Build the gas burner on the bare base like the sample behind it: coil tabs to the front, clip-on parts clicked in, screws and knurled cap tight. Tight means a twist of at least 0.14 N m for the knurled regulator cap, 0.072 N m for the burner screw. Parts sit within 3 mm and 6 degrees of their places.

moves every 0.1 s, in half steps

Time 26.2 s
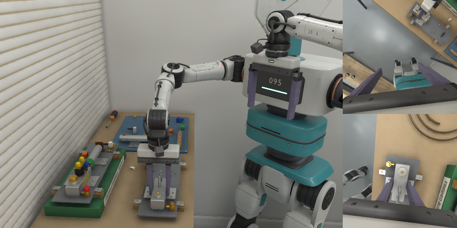C522 R489659466500600500400500506043e499577539 L575589474500600500435500576128e627536421

R500506500
hold
R500500500
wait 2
R500502500500500500510
R500502500500500500508
hold
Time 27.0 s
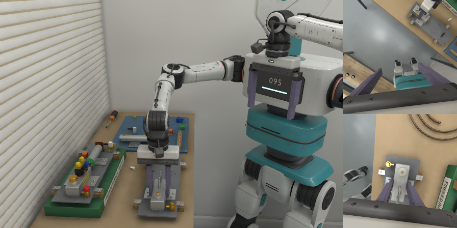C522 R489660466500600500400500506043e499577539 L575589474500600500435500576128e627536421

hold
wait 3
R500500500
hold
hold
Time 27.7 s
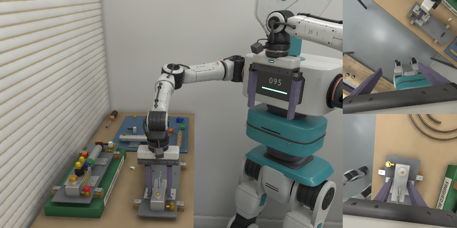C522 R489660466500600500400500506051e499578539 L575589474500600500435500576128e627536421

R500478500
R500450500
R500420502500498500500
R500408510500494500500e498448518
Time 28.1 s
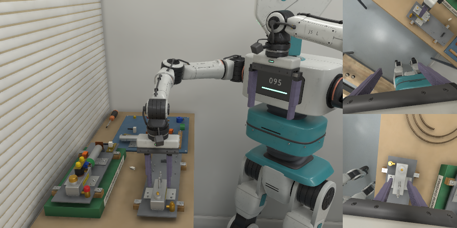C522 R489648466500600499400500505051e499573540 L575589474500600500435500576128e627536421

R495428556500482500500
R491460605502466500500
R487486631500456498500
R488502637500452498500e477498632
